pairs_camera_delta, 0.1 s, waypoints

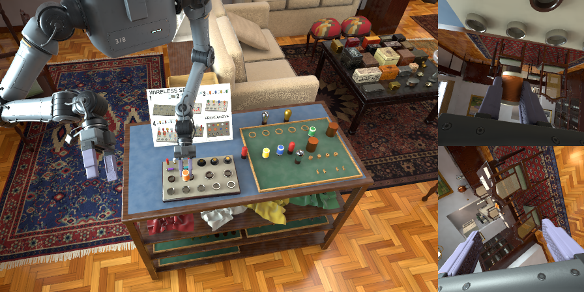R -316 79 828, 23 95 -21, 14 18 97, 94. L -145 122 1329, 5 98 -17, 100 -4 6, 29. Base. Camera 2030, 0 -66 -75

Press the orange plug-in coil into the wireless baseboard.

R: position x=+0 y=+0 z=+0 rotation rx=+0.0 ry=+0.0 rz=+0.0 | L: position x=-43 y=-5 z=+29 rotation rx=-1.1 ry=+4.3 rz=+4.2 grip=-5 | base forward=-1 left=+0 turn_left=+0.0
